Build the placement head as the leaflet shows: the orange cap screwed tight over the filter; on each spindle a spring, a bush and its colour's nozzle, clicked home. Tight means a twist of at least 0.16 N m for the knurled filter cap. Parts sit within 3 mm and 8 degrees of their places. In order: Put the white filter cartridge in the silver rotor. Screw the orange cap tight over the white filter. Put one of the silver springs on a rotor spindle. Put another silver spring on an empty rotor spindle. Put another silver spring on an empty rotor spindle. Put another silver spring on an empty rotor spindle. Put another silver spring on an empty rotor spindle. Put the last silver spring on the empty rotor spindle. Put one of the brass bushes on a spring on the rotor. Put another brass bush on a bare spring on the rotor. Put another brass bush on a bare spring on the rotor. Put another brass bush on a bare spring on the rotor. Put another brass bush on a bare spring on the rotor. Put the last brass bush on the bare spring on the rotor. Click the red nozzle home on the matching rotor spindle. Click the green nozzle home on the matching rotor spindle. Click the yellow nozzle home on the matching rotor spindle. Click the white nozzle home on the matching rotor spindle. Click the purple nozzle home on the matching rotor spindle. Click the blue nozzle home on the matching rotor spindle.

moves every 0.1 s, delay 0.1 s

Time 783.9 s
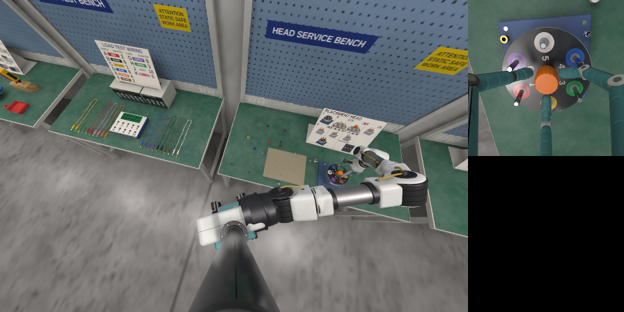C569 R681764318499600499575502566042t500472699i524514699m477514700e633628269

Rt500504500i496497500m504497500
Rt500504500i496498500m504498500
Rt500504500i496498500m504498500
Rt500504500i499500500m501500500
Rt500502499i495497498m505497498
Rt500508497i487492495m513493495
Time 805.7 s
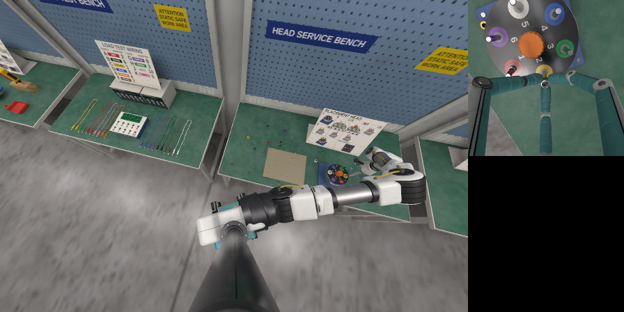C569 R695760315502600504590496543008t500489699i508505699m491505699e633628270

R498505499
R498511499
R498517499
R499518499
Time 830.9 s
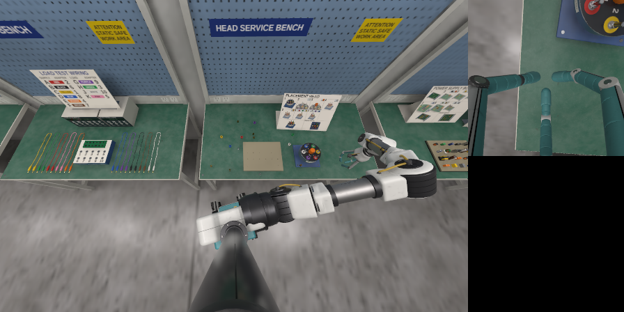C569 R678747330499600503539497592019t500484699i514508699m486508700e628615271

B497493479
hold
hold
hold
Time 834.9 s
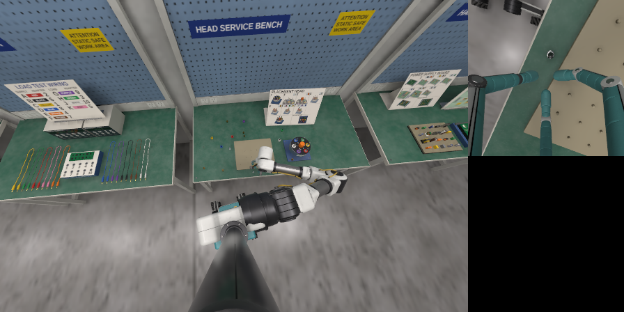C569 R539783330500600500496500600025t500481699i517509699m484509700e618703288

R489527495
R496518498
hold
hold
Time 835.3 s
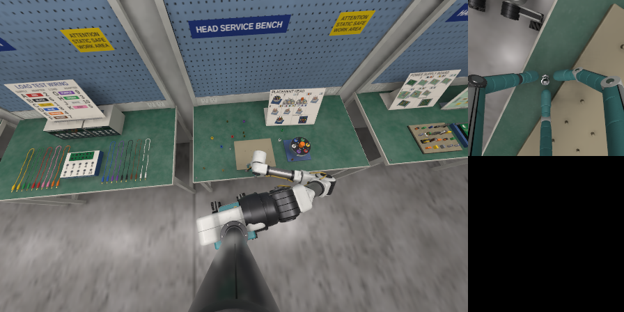C569 R535791329500600499495501600025t500481699i517509699m484509700e615708287

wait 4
R500499499
R500499498
hold
hold
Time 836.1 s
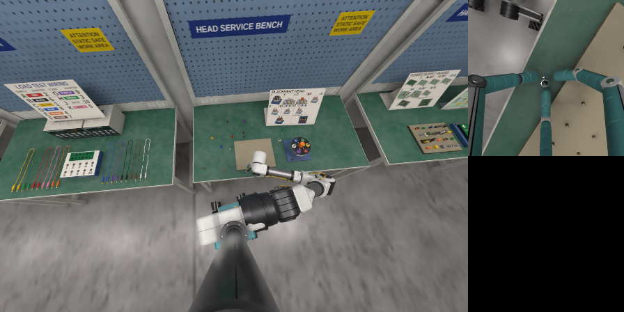C569 R535792329500600500495500600025t500481699i517509699m484509700e615708287

hold
R499499499501500499500t500501500i499499500m502499500
R499498498t500504500i496498500m505497500
hold
Rt500504500i496498500m505497500
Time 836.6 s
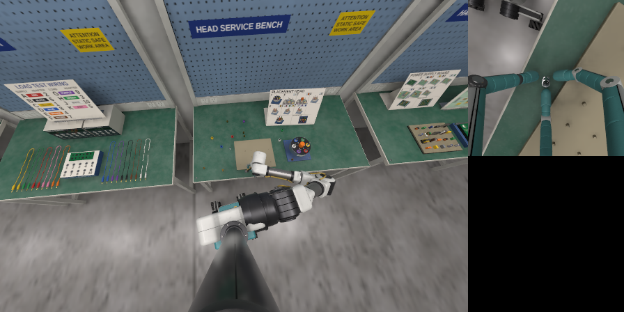C569 R535792328500600500495500600022t500483699i515509699m486508700e615708287

Rt500504500i496498500m505497500
Rt500504500i496498500
Rt500504500i496498500m505497500
Rt500501500i498499499m502499499
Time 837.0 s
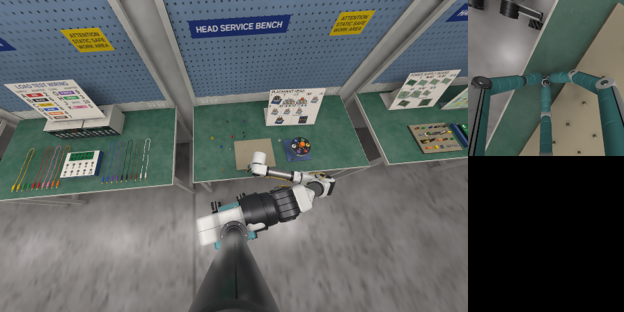C569 R535792328500600500495500600010t500488699i511506700m491505700e615708287

Rt500504498i493496497m507496497
Rt500505498i492495497m508495496
hold
Ri493495497m507496497
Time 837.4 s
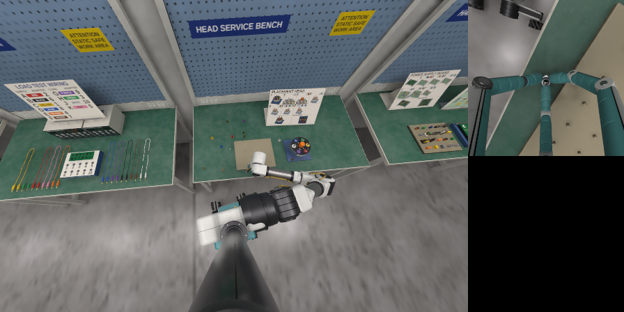C569 R535792328500600500495500600008t500489699i510506699m493504699e615708287

Rt500505498m507497497
hold
hold
R500489499
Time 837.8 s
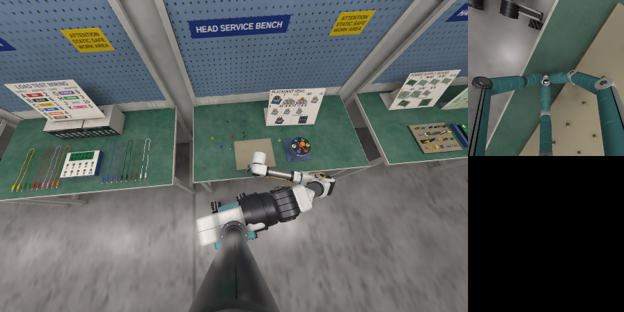C569 R535792328500600500495500600008t500489699i510506699m493504699e615708287

R502479501
R512468507500499500500
R523463514500498500500
R537462521500497500500
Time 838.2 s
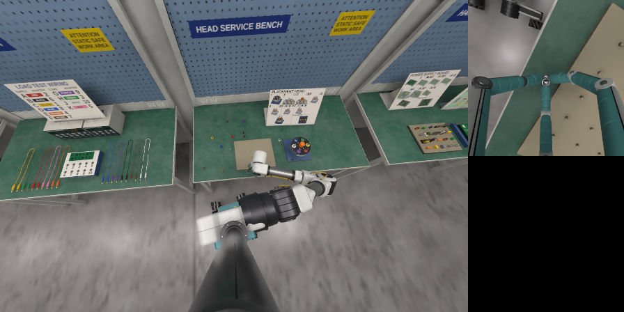C569 R537785330500600501494499600008t500489699i510506699m493504699e619702288

R546465526500497500500
R553468530500496501500
R555472532500496501500
R557473533500495501500
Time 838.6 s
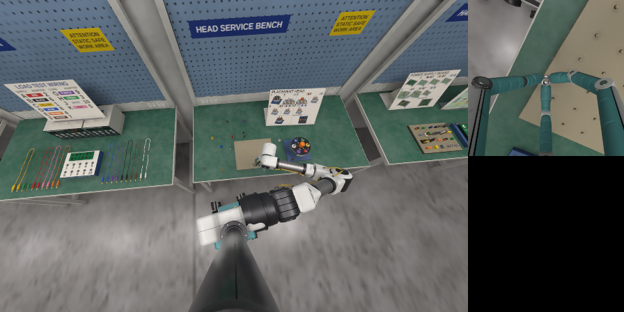C569 R550776337500600501491499600008t500489699i510506699m493504699e626687289

R556474533501495501500
R557474533501495500500
R557474533501495500500
R557474533501495500500
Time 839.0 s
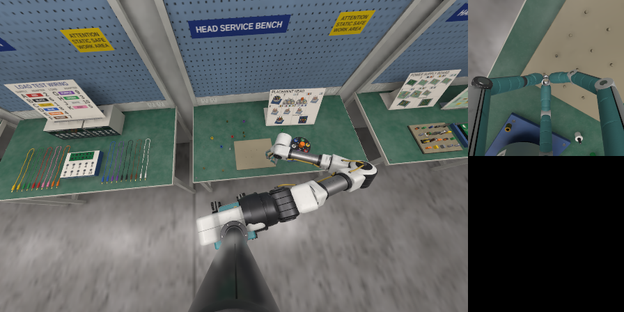C569 R568768347499600501486499599008t500489699i510506699m493504699e632661290

R557473533501495501500
R557474533501495501500
R557474533501495500500
R557477533501496500500
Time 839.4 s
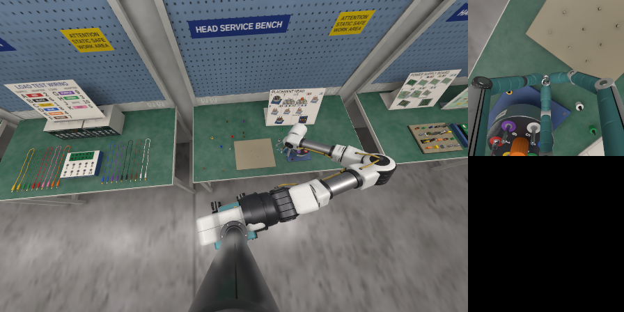C569 R589759360498600502479498598008t500489699i510506699m493504699e632641289

R555480532501496500500
R550489528
R542498523500498500500i492494497m506498498
R528509515
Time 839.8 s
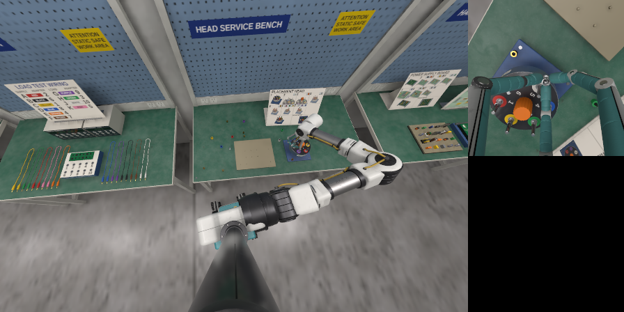C569 R606754370497600502475497597008t500489699i510506699m493504699e632641289

R516514508500499499500
R506513502
hold
hold
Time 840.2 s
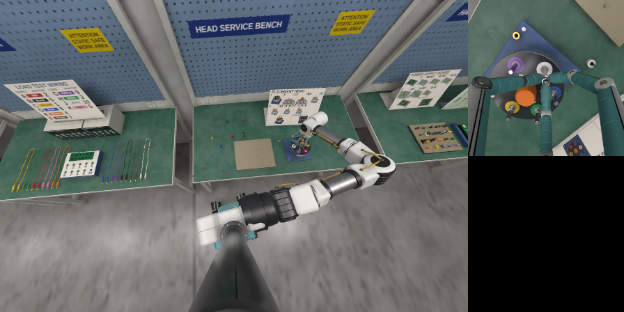C569 R612757373497600502474498597008t500489699i510505699m493504699e632646289

hold
hold
Rm505496499
hold
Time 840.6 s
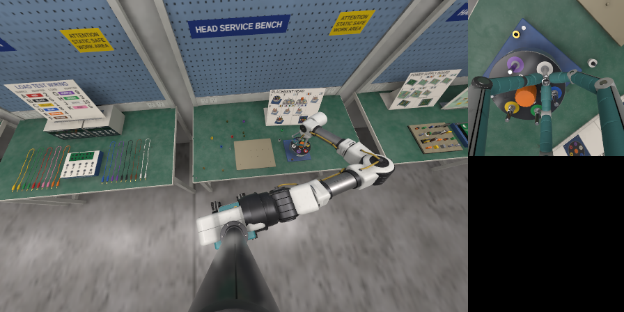C569 R612758373498600502474498597008t500489699i510505699m493504699e632647289

hold
R499498498
hold
hold
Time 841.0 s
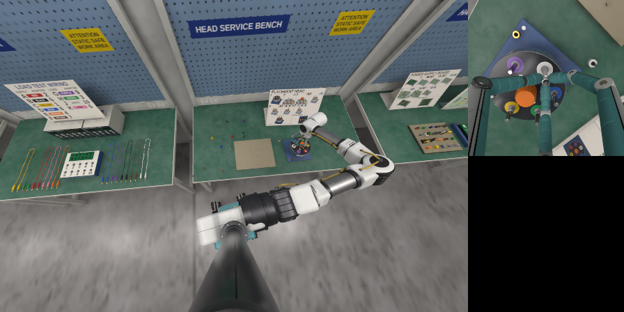C569 R612758373498600502474498597008t500488699i510505699m493503700e632647289

Rm506497497
hold
hold
R499499499
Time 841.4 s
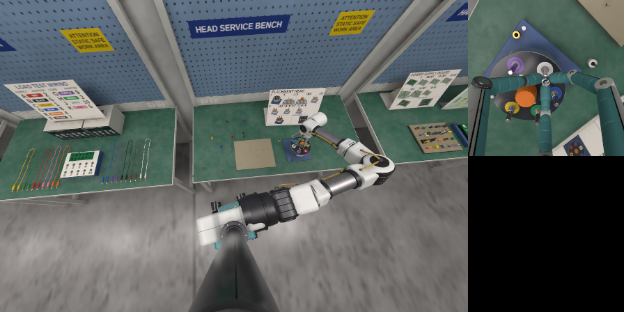C569 R612758373498600502474498597008t500488699i510505699m493503699e632647289

R499500499
R499502499
R500503499
R500504499
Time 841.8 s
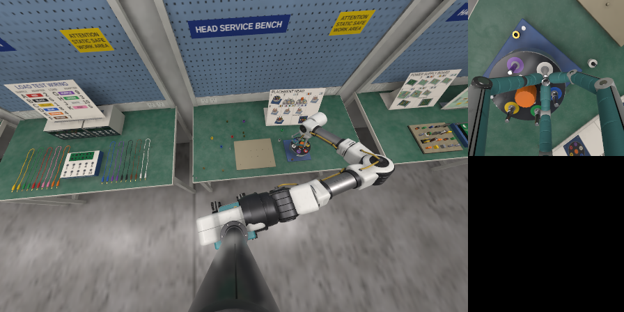C569 R612759373498600502474498597008t500488699i510505699m493503699e632647289

R500504499
hold
hold
hold
